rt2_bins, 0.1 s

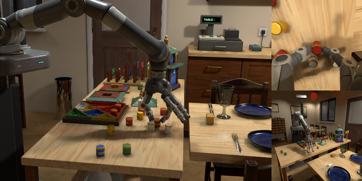R 732 228 43, 0 0 -100, 98 21 0, 27, tips 0 -26 176, 30 124 157, 0 24 178, -30 124 157. Base. Camera 1417 -949 515, -54 80 -25, 83 56 2

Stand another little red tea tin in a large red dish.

0 128 128 129 128 128 128 236 128 128 128 128 127 129 128 127 127 128 127 129 128 128 128
